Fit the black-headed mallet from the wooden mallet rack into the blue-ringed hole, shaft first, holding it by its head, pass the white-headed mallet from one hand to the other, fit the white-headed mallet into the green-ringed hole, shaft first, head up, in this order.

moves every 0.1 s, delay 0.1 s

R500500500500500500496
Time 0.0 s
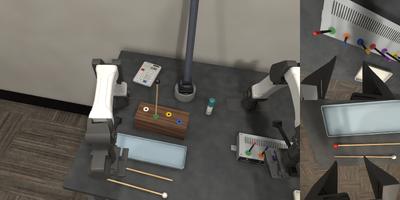C552 R465718356501600503600499499075 L614720353500600503600500498075

R500501500500498500500 L496499499499501500500
R500503499500495501491 L491498498497503500497
R500507499501491501500 L481496495494506499500
R503512499502486501490 L469493493490510499500
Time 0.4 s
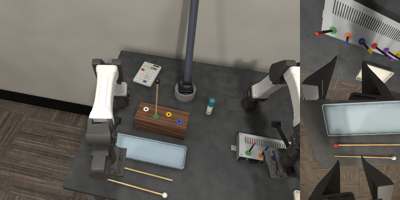C552 R465719355500600503600500506062 L610719352500600500600500494072

R504515498503482502500 L460489493488512500500
R504516498503480502489 L457485494487513501495
R503517498502479502500 L455483495486513501500
R503517498502479502492 L454483497486514501500
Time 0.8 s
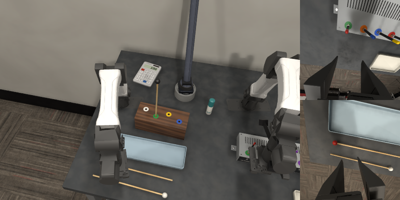C552 R467724355496600505595502531041 L593714349498598482597498476067

R504516497503479503500 L453482500486514502500
R505514496503479503500 L452480504487513503495
R505511494503479502500 L452479508487513504500
R505508492503479502500 L450479511487514505497
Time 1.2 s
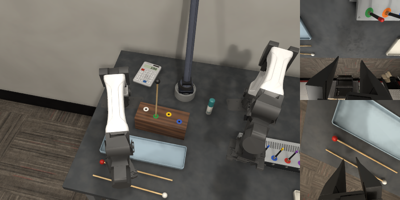C552 R468729353491599507582503557033 L574707350489593466591495459062

R506505489502480502500 L450478514487513506500
R507503487502480502500 L451477519487513507500
R508501486502479502500 L453476523488513507500
R508501486502479502500 L454475526488513508495
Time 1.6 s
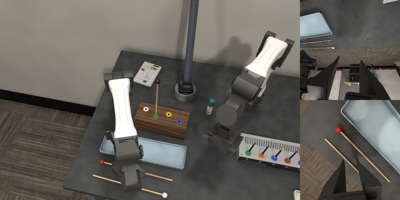C552 R471731348487599507563503578033 L554699356473585454582495443059

R509501487503479503500 L454474528489513509500
R509500487503479503500 L455474532490513509500
R509500487503480502500 L456473535490513510500
R508501487503481502500 L457472537490513511495
